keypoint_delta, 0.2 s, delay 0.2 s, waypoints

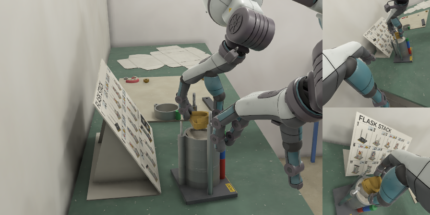R 83 417 1022, 0 100 2, -84 -1 54, 54, tips 21 19 153, 30 94 155, 5 93 154. L 154 358 669, -4 97 23, 69 19 -70, 119, tips 22 14 152, 30 -130 154, 6 -130 154. Base. Camera 620, -1 36 93, 100 4 0

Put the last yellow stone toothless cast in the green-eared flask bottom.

R501514501487499507511499490t500517498i499489498m500494499 L500500500501500500500501500 B500500500
